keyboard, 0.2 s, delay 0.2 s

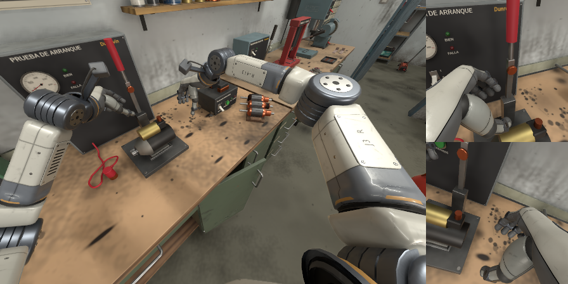R -101 317 478, -25 96 -11, -62 -7 78, 68, tips 15 5 124, 21 88 125, 4 88 125, -12 88 121, -28 91 109. L -289 276 408, 29 78 55, 69 23 -68, 49, tips 15 -16 124, 21 -80 125, 4 -80 125, -13 -81 121, -28 -83 109. Camera 1372, 0 74 68, 100 0 0

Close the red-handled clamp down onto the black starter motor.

L> a13 r16 w4 i4 e2 l7 z2
